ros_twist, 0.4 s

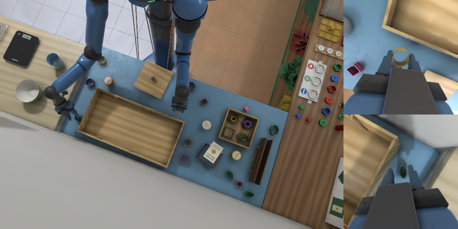R 658 -309 79, 39 31 -86, 62 -78 0, 39. L 387 300 95, 26 3 -97, 16 -99 1, 43. Base. Camera 610 335 1371, -14 -5 -99, -35 94 0

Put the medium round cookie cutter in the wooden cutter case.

right_twist: {linear: {x: 0.000, y: 0.000, z: 0.000}, angular: {x: 0.00, y: 0.00, z: 0.00}}
right_gripper: {position: 0.039}
left_twist: {linear: {x: -0.032, y: 0.244, z: -0.003}, angular: {x: 0.00, y: 0.00, z: 0.58}}
left_gripper: {position: 0.034}
cmd_vel: {linear: {x: 0.000, y: 0.000}, angular: {z: 0.000}}
